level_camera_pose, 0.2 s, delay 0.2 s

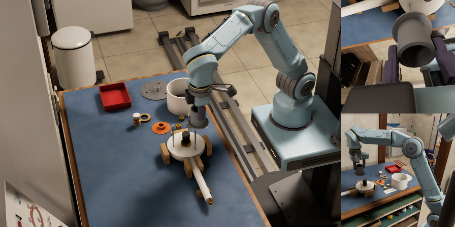R 56 1070 1326, 0 100 -1, -24 1 97, 45. Camera 2172, -2 62 78, 100 3 0
R514768581500600499476501597045

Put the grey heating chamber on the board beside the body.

R529782568500600499476501597035
